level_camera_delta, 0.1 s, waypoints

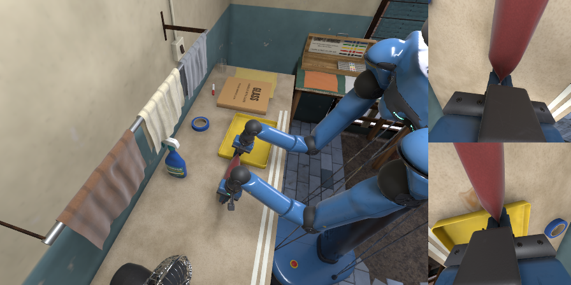R 107 926 733, -26 96 8, -92 -28 27, 7. L 31 926 481, -26 96 7, 92 27 -27, 7. Base. Camera 1845, -1 75 66, 100 1 0

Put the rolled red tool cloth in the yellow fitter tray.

R501500500499500499498 L501500500499500499496 B500495500
